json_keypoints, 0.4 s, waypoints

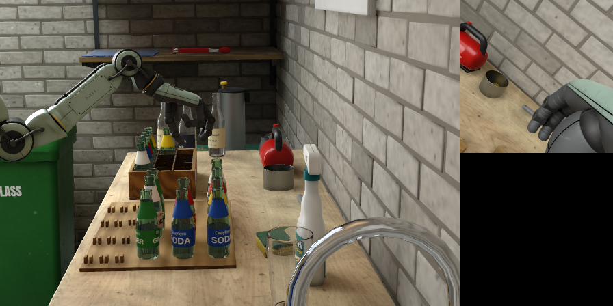R 463 -529 1096, 9 -15 -98, 45 -87 18, 41, tips 20 26 149, 30 86 150, 8 86 150, -13 49 79. Base. Camera -1303 -1178 1466, 93 29 -22, 29 -96 -1
{"arm": {"points": [451.9, -510.5, 1213.8, 449.2, -502.3, 1090.2, 476.9, -555.8, 1101.3], "thumb": [19.6, 26.0, 148.6], "index": [30.5, 86.4, 149.9], "middle": [8.4, 86.3, 149.5], "ring": [-13.3, 48.5, 79.3]}, "base": [0.0, 0.0, 0.000]}

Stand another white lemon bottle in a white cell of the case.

{"arm": {"points": [356.3, -608.7, 1207.3, 353.4, -602.0, 1083.7, 378.6, -656.6, 1095.3], "thumb": [19.5, 26.8, 148.6], "index": [30.5, 86.5, 149.9], "middle": [8.4, 86.4, 149.5], "ring": [-13.3, 48.1, 79.2]}}
